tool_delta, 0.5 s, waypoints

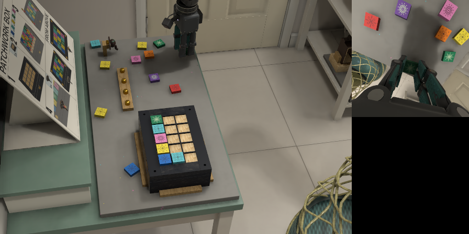R 62 1039 1260, 0 100 0, -35 0 94, 30. Camera 1916, 3 74 68, 100 -3 0

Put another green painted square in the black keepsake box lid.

R578330463500500510496
